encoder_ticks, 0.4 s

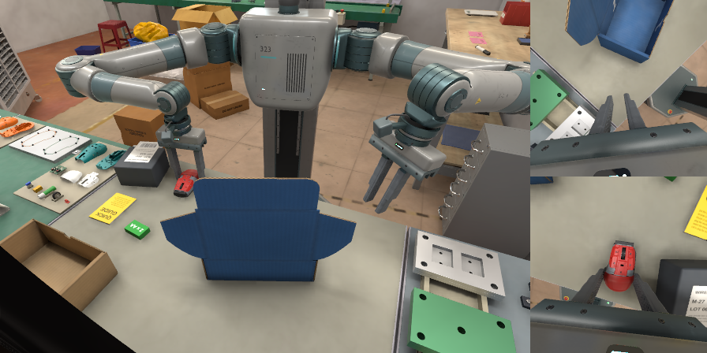R joints 83 54 -89 136 -96 89 -97, 428 -238 19, 0 0 -100, -2 -100 0, 68. L joints 91 55 -79 110 99 -92 7, 569 280 140, 3 -17 -98, -75 -66 9, 26. Torso joints 604. Base. Camera 1077 146 595, -76 -17 -63, -21 98 -1
2994,2665,1031,3597,951,3064,945,68,3084,2679,1150,3295,3172,1003,2124,26,604,0,0,2048

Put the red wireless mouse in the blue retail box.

3091,2647,1076,3591,1078,3114,934,65,3082,2679,1149,3296,3169,1005,2123,26,606,0,0,2048
